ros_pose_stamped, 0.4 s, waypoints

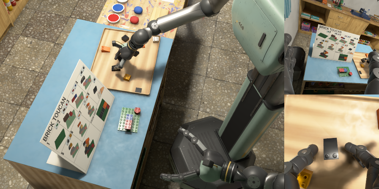R 510 -434 840, 53 -17 -83, -30 -95 0, 46, tips 0 -33 145, 23 103 129, 0 31 146, -23 99 132. L 510 287 1266, 70 -67 -25, -61 -74 26, 126, tips 0 76 145, 23 -74 147, 0 -74 147, -23 -74 147. Base. Camera 733 586 2166, -18 -50 -85, -95 32 2
right_pose: {position: {x: 0.5105, y: -0.4344, z: 0.8396}, orientation: {x: 0.946, y: -0.144, z: 0.288, w: 0.045}}
right_gripper: {position: 0.0461}
right_thumb: {thumb_x: 0.0000, thumb_y: -0.0332, thumb_z: 0.1448}
right_index: {index_x: 0.0230, index_y: 0.1032, index_z: 0.1285}
right_middle: {middle_x: 0.0000, middle_y: 0.0306, middle_z: 0.1461}
right_ring: {ring_x: -0.0230, ring_y: 0.0990, ring_z: 0.1324}
left_pose: {position: {x: 0.5102, y: 0.2871, z: 1.2657}, orientation: {x: 0.766, y: -0.190, z: 0.534, w: 0.303}}
left_gripper: {position: 0.1261}
left_thumb: {thumb_x: 0.0000, thumb_y: 0.0758, thumb_z: 0.1449}
left_index: {index_x: 0.0230, index_y: -0.0741, index_z: 0.1465}
left_middle: {middle_x: 0.0000, middle_y: -0.0741, middle_z: 0.1465}
left_ring: {ring_x: -0.0230, ring_y: -0.0741, ring_z: 0.1465}
base: {forward: 0.0000, left: 0.0000, turn_left: 0.000}

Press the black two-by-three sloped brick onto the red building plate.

right_pose: {position: {x: 0.5094, y: -0.4337, z: 0.8127}, orientation: {x: 0.947, y: -0.140, z: 0.287, w: 0.044}}
right_gripper: {position: 0.0464}
right_thumb: {thumb_x: 0.0000, thumb_y: -0.0331, thumb_z: 0.1447}
right_index: {index_x: 0.0230, index_y: 0.1034, index_z: 0.1289}
right_middle: {middle_x: 0.0000, middle_y: 0.0302, middle_z: 0.1465}
right_ring: {ring_x: -0.0230, ring_y: 0.1024, ring_z: 0.1292}
left_pose: {position: {x: 0.5103, y: 0.2871, z: 1.2657}, orientation: {x: 0.766, y: -0.190, z: 0.535, w: 0.303}}
base: {forward: -0.0001, left: 0.0001, turn_left: 0.000}
